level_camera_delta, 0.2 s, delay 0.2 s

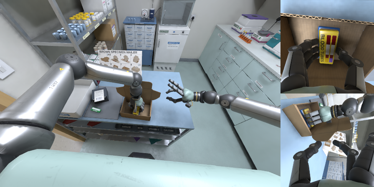R 190 504 380, -92 28 28, -22 -95 22, 30, tips 0 -25 145, 23 103 129, 0 23 147, -23 103 129. L -30 665 373, -1 100 0, -99 -1 14, 45, tips 0 32 145, 23 -30 146, 0 -30 147, -23 -30 147. Base. Head 5 52. Camera 1546, 0 79 62, 100 0 0

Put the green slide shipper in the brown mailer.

R500500500500500500499t500500500i500500500m500500500r500500500 L487433494500500500521t500512500i500488500m500488500r500488500 B500500500 E499500
